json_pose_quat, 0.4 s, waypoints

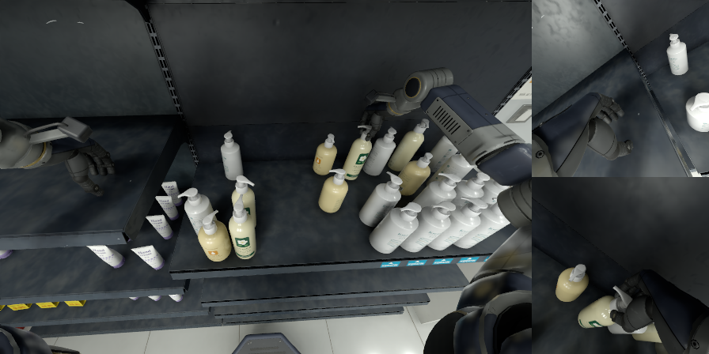R 670 -376 206, 0 0 -100, 100 0 0, 23, tips 16 28 124, 21 65 126, 3 68 126, -12 59 122, -28 61 109. L 430 338 274, 0 0 -100, -98 -17 0, 48, tips 15 -15 124, 21 -78 125, 4 -78 125, -13 -78 121, -27 -81 109. Base. Camera 117 -5 594, 69 -4 -73, -5 -100 0
{"right": {"position": [0.670, -0.376, 0.206], "rotation": [0.001, -0.706, -0.708, -0.001], "gripper": 0.023, "thumb": [0.016, 0.028, 0.124], "index": [0.021, 0.065, 0.126], "middle": [0.003, 0.068, 0.126], "ring": [-0.012, 0.059, 0.122], "little": [-0.028, 0.061, 0.109]}, "left": {"position": [0.430, 0.338, 0.274], "rotation": [0.002, 0.766, -0.643, 0.000], "gripper": 0.048, "thumb": [0.015, -0.015, 0.124], "index": [0.021, -0.078, 0.125], "middle": [0.004, -0.078, 0.125], "ring": [-0.013, -0.078, 0.121], "little": [-0.027, -0.081, 0.109]}, "base": [0.000, 0.000, 0.000]}

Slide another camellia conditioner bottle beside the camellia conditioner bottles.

{"right": {"position": [0.635, -0.314, 0.217], "rotation": [-0.004, -0.710, -0.704, -0.011], "gripper": 0.008, "thumb": [0.019, 0.065, 0.107], "index": [0.020, 0.043, 0.117], "middle": [0.004, 0.051, 0.119]}, "left": {"position": [0.428, 0.339, 0.275], "rotation": [0.003, 0.766, -0.642, 0.002], "thumb": [0.015, -0.016, 0.124], "index": [0.021, -0.079, 0.125], "little": [-0.027, -0.080, 0.109]}}
